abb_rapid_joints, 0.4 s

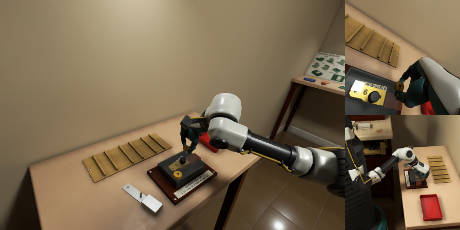R joints -7 35 115 5 -79 52, 404 -428 930, 2 -2 -100, 78 -62 2, 9, tips 15 30 124, 16 64 125, 6 43 66, -9 40 58, -21 40 53. Torso joints 429. Base. Camera 286 60 1313, 31 -82 -47, -91 -40 9
MoveAbsJ [-6.8,34.8,114.6,5.2,-79.2,51.9], vmax, fine, tool0;
g_MoveTo 8.7;
Set_thumb [14.8,30.0,124.2];
Set_index [15.6,64.2,125.1];
Set_middle [6.3,43.1,65.7];
Set_ring [-9.5,40.2,58.4];
Set_little [-21.1,39.9,53.2];
Set_torso [428.5];
Set_base [0.0,0.0,0.0];

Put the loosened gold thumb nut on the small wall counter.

MoveAbsJ [-9.9,43.4,118.1,10.3,-80.3,59.5], vmax, fine, tool0;
g_MoveTo 0.0;
Set_thumb [16.9,44.1,120.2];
Set_index [17.7,50.8,121.0];
Set_middle [6.4,44.1,62.7];
Set_ring [-10.4,41.8,56.4];
Set_little [-21.1,41.1,51.5];
